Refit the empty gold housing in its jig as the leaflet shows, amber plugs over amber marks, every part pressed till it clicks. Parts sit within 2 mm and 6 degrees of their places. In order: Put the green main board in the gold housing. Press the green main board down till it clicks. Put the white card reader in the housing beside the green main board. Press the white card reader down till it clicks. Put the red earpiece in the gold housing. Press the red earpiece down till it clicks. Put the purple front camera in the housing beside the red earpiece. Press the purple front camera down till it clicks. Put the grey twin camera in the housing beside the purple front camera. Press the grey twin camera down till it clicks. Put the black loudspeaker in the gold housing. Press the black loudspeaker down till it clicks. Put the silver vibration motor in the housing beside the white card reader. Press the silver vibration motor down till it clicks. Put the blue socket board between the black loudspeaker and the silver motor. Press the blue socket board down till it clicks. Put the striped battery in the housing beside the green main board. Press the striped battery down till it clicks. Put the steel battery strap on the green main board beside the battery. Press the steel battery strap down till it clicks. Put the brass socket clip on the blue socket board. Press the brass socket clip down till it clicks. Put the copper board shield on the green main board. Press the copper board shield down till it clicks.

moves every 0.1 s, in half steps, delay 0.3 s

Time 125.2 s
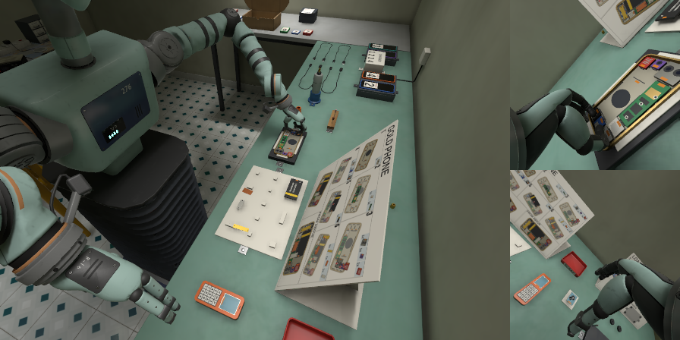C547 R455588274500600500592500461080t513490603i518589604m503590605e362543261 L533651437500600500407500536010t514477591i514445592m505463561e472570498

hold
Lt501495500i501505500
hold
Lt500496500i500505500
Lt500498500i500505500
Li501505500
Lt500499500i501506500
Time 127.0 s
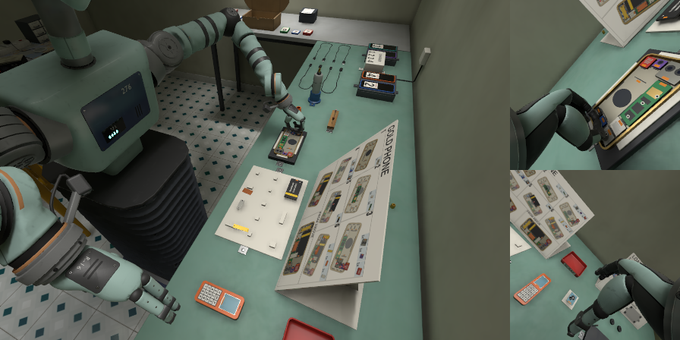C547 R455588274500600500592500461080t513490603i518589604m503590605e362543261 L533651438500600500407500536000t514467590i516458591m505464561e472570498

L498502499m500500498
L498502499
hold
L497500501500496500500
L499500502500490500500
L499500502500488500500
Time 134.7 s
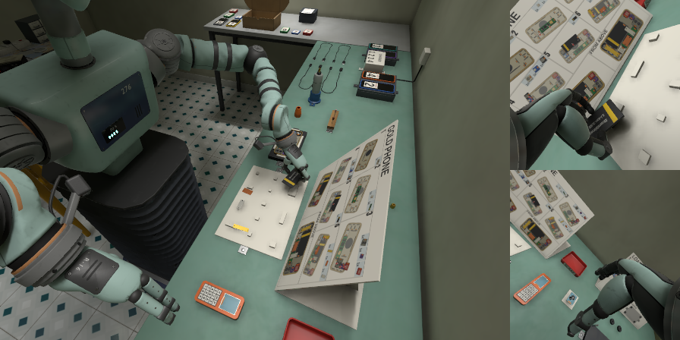C547 R455588274500600500592500461080t513490603i518589604m503590605e361543261 L526645378500600501437499577022t513485591i514438592m506463555e494586468

L504496551498576499500
L503498553497576501500
L503498553499576502500
L503498553501578503500
L501498552501578503500
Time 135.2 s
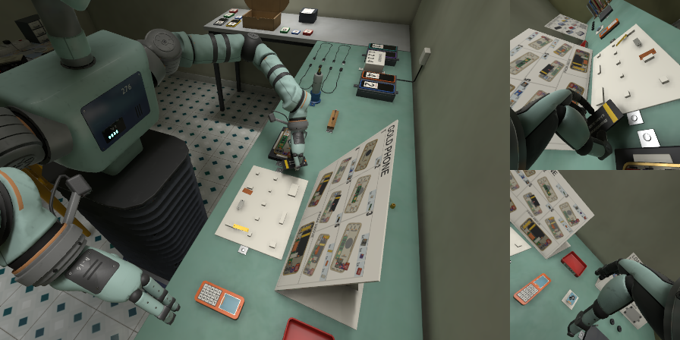C547 R455588273500600500592500461080t513490603i518589604m503590605e362543261 L527645392501600500504500600022t513485591i514438592m506462553e491585474

L501496552500578500500
L501498552500576500500
L501498552502576501500
L503498553503578499500
L502498550503578499500
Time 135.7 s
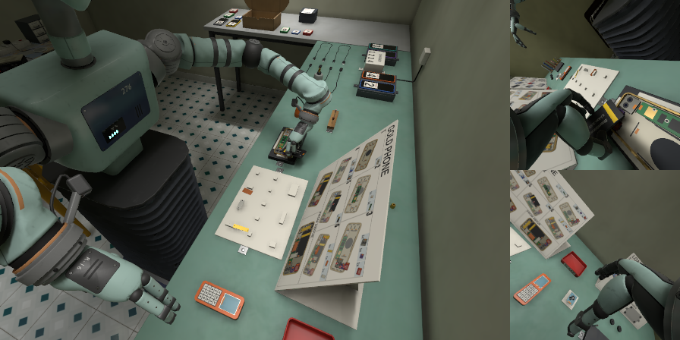C547 R455588274500600500592500461080t513490603i518589604m503590605e362543261 L528645406500600499569501572022t513485591i514438592m506462553e494587468

L501498548504576500500
L501500541504574500500
L501504535502572501500
L501508526502562501500
L500512517503548499500
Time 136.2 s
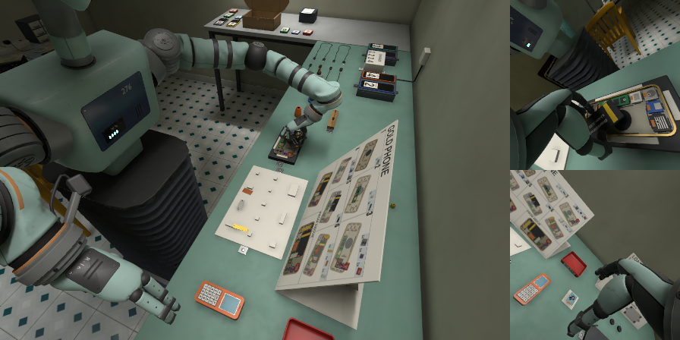C547 R455588274500600500592500461080t513490603i518589604m503590605e362543261 L529645419500600499600500508022t513485591i514438592m506462553e497586461

L498510510503532499500e502502488
L498506506502518501500e504496491
hold
hold
L499496502
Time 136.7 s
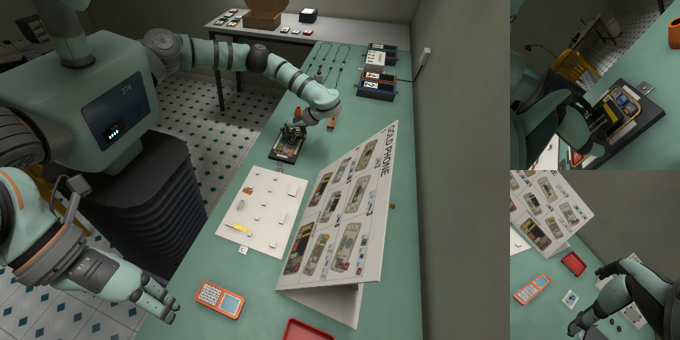C547 R455588274500600500592500461080t513490603i518589604m503590605e361543261 L530648424500600500593500463022t513485591i514438592m506462553e498586458

hold
L497498501501500498500
L496502500508500495500
L496506499516500491500
L496508499516500493500
L496506499510500495500
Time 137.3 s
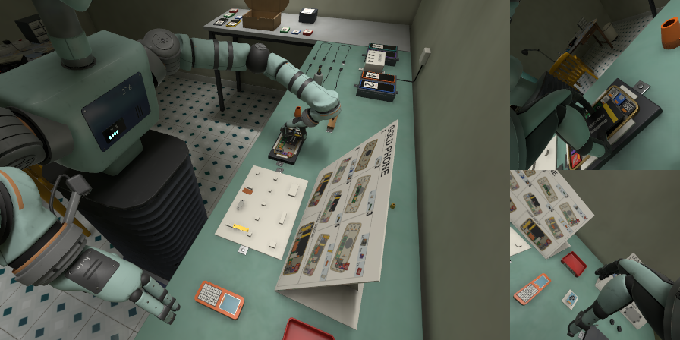C547 R455588274500600500592500461080t513490603i518589604m503590605e361543261 L530649425500600501592500462022t513485591i514438592m506462553e498587458

L497502501505500498500
L497500501
L497498501
hold
Lt500494499i501507498
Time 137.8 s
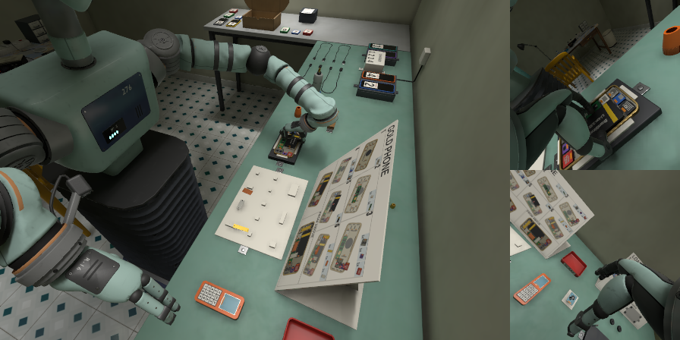C547 R455588273500600500592500461080t513490603i518589604m503590605e361543261 L530651425505599512592500461022t513485591i514438592m506462553e498587456

Lt500498499i500502499
Lt500501500i500499500
Lt500502500i500498500
Lt500503500i500498500
Lt498504500i499495500m500500501
Lt498504500
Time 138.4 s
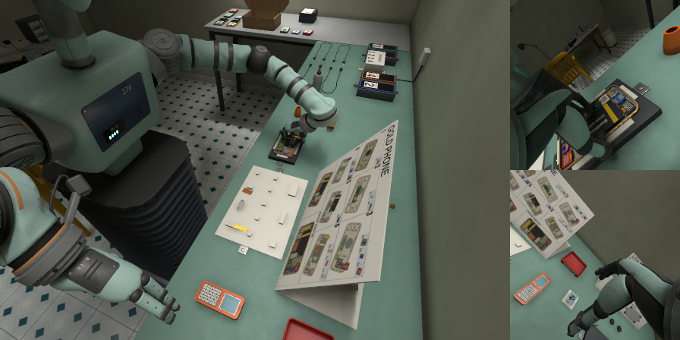C547 R455588273500600500592500461080t513490603i518589604m503590605e361543261 L530651425505599511592500461023t513485591i513437592m506462553e498587456

hold
Li500499500
L499496502495500502500t501500500m500501502
L499494502487500506500t501499500m500501504
L498494499484500507500m500501506
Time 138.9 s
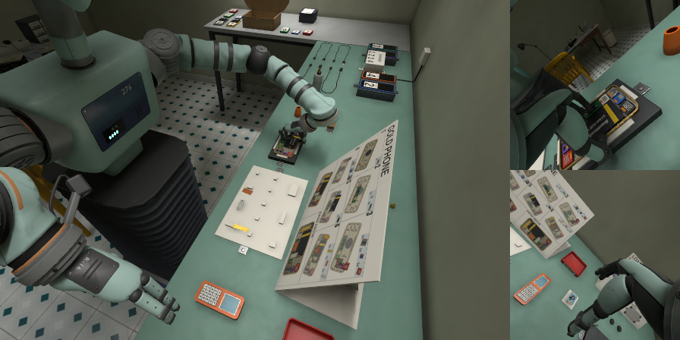C547 R455588274500600500592500461080t513490603i518589604m503590605e362543261 L530651425505599511592500461030t512490591i513432592m506462554e498587456

L499496497485500505500t501499500m500500505
Lm500500504
L498498499497500501500
hold
Lm500500501
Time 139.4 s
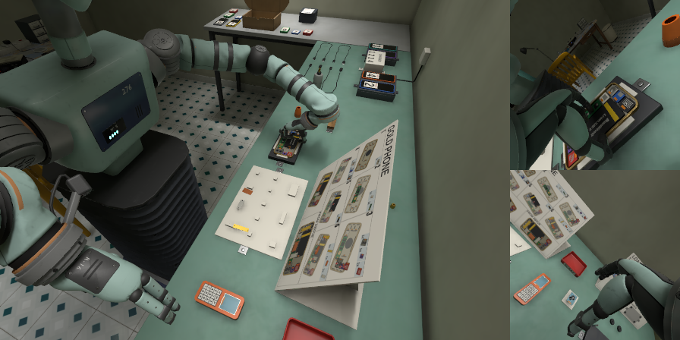C547 R455588274500600500592500461080t513490603i518589604m503590605e361543261 L530650424500600501592500461029t513489591i513432592m506464560e498588457

Lt500497500i500503500
Lt500494500i501509500
Li501505500
Li501505500
Li501504500
hold
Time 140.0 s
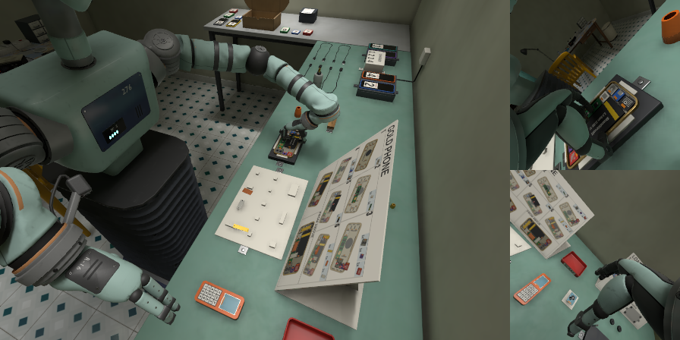C547 R455588274500600500592500461080t513490603i518589604m503590605e361543261 L530650424500600500592500461022t513485591i513437592m505464562e498588457

L497496501t501499500
Lt501496500
Lt501499499i500501499
Lt500499499i500503499m500500499
L497498501t500499500i499500500m499500500
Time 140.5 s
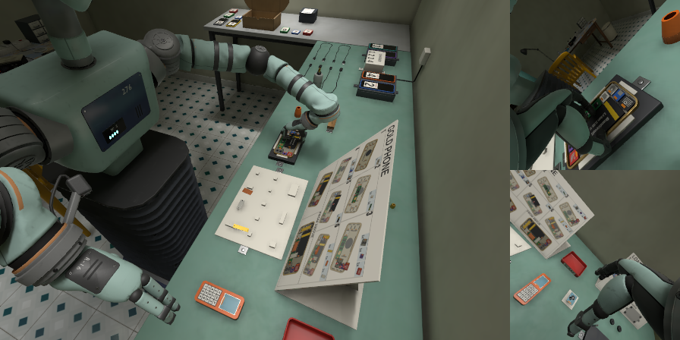C547 R455588274500600500592500461080t513490603i518589604m503590605e361543261 L530650424500600500592500461017t514482591i515442592m505464562e498588457

L497502501t500499500i500501500
L496506500t500498500i500499500m500500501
L496504499
L498502499500502500500
L497506501i499499501
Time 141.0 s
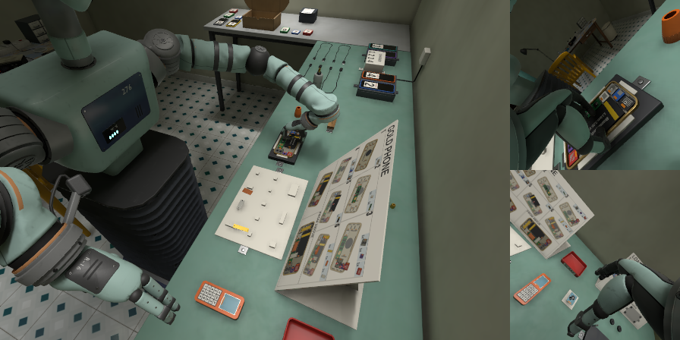C547 R455588274500600500592500461080t513490603i518589604m503590605e361543261 L529651424500600500592500461013t514479590i515444591m505464562e498589457

L497510501i499499501
L499514502t500500501
L499518502i499498502
L497518501499498502500
L497516501499496502500i499498503
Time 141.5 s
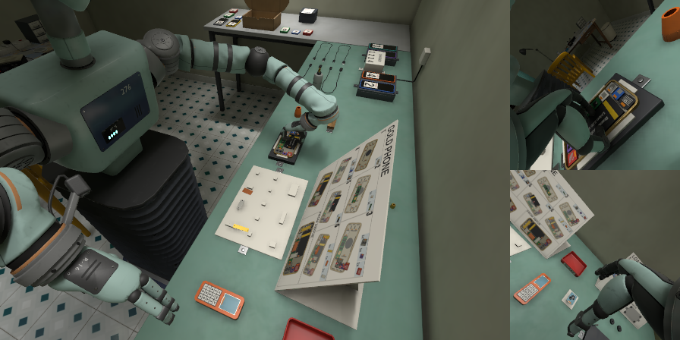C547 R455588273500600500592500461080t513490603i518589604m503590605e362543261 L529652423500600500592500461012t514478589i514443590m505464563e497589457

L499516502499502502500
L499516502501508503500t500502502
L499508502501504503500t500502503
L499502502499498502500i499497504
L499494502t500503503
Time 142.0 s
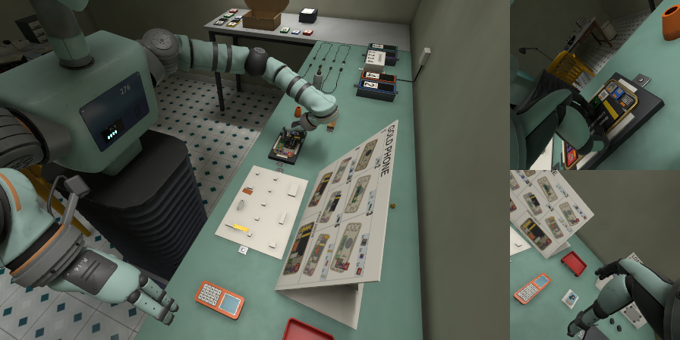C547 R454588273500600500592500461080t513490603i518589604m503590605e362543261 L529652423500600500592500460011t515477589i515444590m505464563e498589456

L497488501
L497490503500500500500
Lt500500499i500499500
Li501501499
Lt500499499i501502498
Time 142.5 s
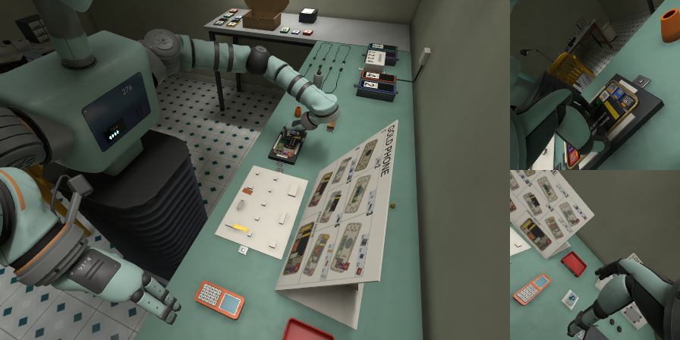C547 R455588274500600500592500461080t513490603i518589604m503590605e362543261 L529650423500600500592500461015t515480592i514441594m505464563e498588457

L498496499t500499499
L493494491i500501499
L484488481
L463478451
L442470422
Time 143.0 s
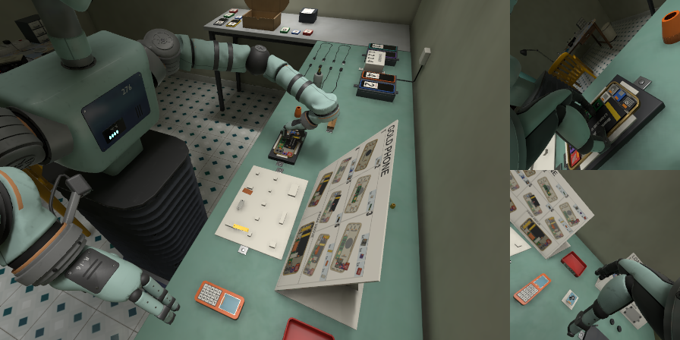C547 R455588274500600500592500461080t513490603i518589604m503590605e361543261 L529650423500600500592500461013t515479591i515443592m505464563e498588457

L432474405
L428484397
L425492394
L423496393
L425498396
